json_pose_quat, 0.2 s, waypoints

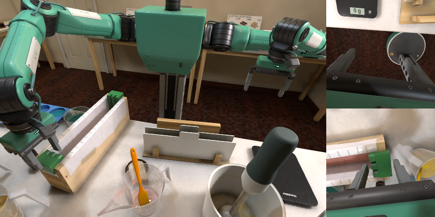R 752 -221 170, 0 1 -100, 100 -8 0, 56. L 348 417 252, 0 0 -100, -10 -99 0, 110. Base. Camera 971 159 582, -77 -16 -61, -22 98 2
{"right": {"position": [0.752, -0.221, 0.170], "rotation": [0.002, -0.735, -0.678, -0.001], "gripper": 0.056}, "left": {"position": [0.348, 0.417, 0.252], "rotation": [0.002, 0.999, -0.052, 0.000], "gripper": 0.110}, "base": [0.000, 0.000, 0.000]}

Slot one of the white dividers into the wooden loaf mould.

{"right": {"position": [0.713, -0.160, 0.217], "rotation": [0.002, -0.536, -0.844, -0.001]}, "left": {"rotation": [0.002, 0.999, -0.054, 0.001]}}
